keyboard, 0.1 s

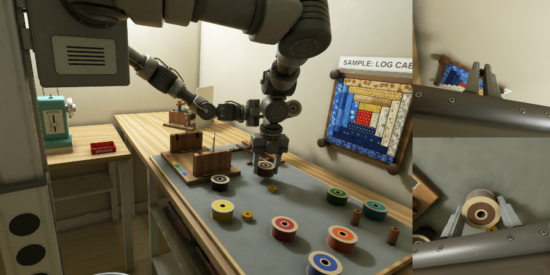R 210 352 770, 0 100 7, 100 -1 4, 56. L 302 225 1055, 100 0 2, -1 -94 34, 8. Base. Camera 1206, 1 31 95, 100 -4 0

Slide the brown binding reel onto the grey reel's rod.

R> d4 r14 w1 i4 x10 L> x8
